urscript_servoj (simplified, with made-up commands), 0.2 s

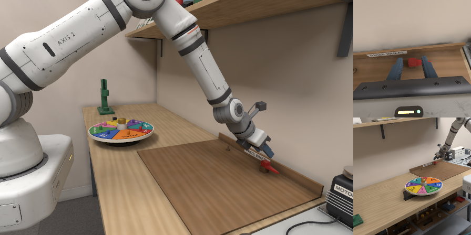R joints 2 48 97 150 15 22, 788 6 90, 73 10 -67, 14 -99 0, 42. Torso joints 512. Camera 315 -546 374, 27 93 -26, 96 -27 3
servoj([0.0306, 0.8356, 1.6987, 2.6189, 0.2539, 0.3888])
rq_move(158)
set_torso([0.512])

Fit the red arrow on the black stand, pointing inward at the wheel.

servoj([0.0239, 0.8964, 1.6374, 2.6368, 0.2529, 0.3761])
